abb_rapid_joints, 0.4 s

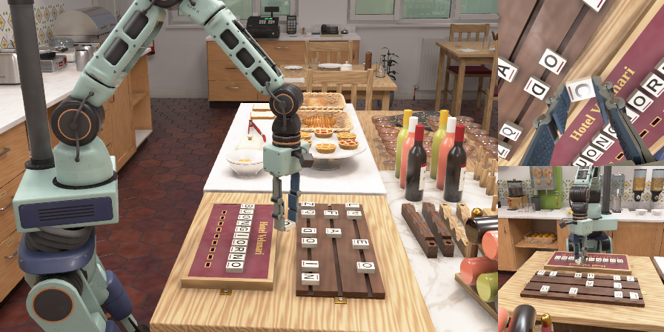R joints 7 33 -15 107 12 42 30, 482 -155 76, 0 0 -100, -85 -52 0, 35. Torso joints 403. Base. Camera 131 -1329 629, 21 92 -33, 97 -22 -1
MoveAbsJ [7.2,32.8,-14.6,106.7,11.5,41.6,30.5], vmax, fine, tool0;
g_MoveTo 34.7;
Set_torso [402.7];
Set_base [0.0,0.0,0.0];

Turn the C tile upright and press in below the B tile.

MoveAbsJ [9.3,26.7,-3.5,116.4,2.5,37.0,-0.6], vmax, fine, tool0;
g_MoveTo 25.9;
Set_base [0.0,-0.1,0.0];
